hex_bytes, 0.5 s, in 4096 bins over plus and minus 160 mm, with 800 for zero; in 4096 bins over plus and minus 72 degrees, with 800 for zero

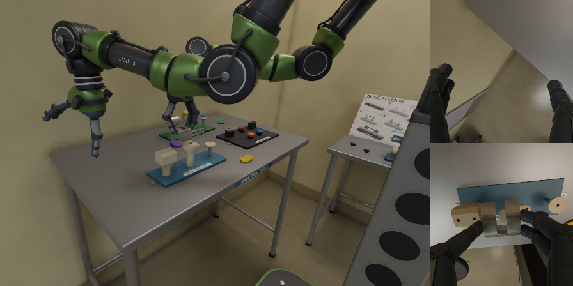R -96 235 685, 2 100 2, 69 -3 73, 45, tips 0 -31 145, 12 31 147, -12 31 147. L -360 222 546, -54 83 15, 80 56 -22, 126, tips 0 75 145, 12 -74 147, -12 -74 147. Base. Camera 1240, 2 38 92, 100 -6 0

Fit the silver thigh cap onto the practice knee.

7A1582841800800800C1C800800800800800800800800800800800800800800800000800800800800800800800800800800800800
